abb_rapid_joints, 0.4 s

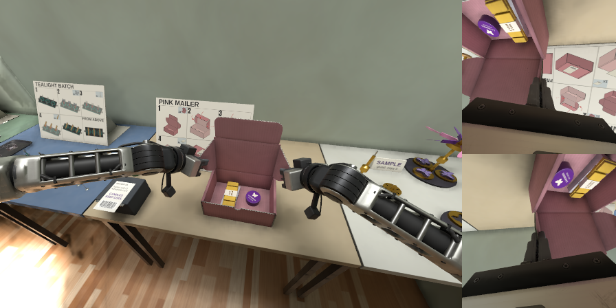R joints 33 45 -50 121 22 -63 42, 495 -133 168, 72 27 -64, -35 94 0, 2. L joints 69 54 -90 114 33 -41 52, 517 130 170, 67 -39 -64, 51 86 1, 2. Torso joints 477. Base. Head 5 41. Camera 124 7 558, 75 6 -66, 8 -100 0
T_ROB_R: MoveAbsJ [32.7,44.9,-50.0,121.0,22.5,-62.6,42.3], vmax, fine, tool0;
T_ROB_R: g_MoveTo 2.0;
T_ROB_L: MoveAbsJ [68.9,53.8,-89.9,114.0,33.2,-40.7,51.9], vmax, fine, tool0;
T_ROB_L: g_MoveTo 2.0;
Set_torso [476.8];
Set_base [0.0,0.0,0.0];
Set_head [4.6,41.4];

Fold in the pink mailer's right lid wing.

T_ROB_R: MoveAbsJ [30.3,31.5,-52.9,121.2,0.4,-82.0,57.3], vmax, fine, tool0;
T_ROB_R: g_MoveTo 0.0;
T_ROB_L: MoveAbsJ [62.0,45.4,-86.3,118.6,14.4,-64.1,75.5], vmax, fine, tool0;
T_ROB_L: g_MoveTo 0.0;
Set_torso [475.8];
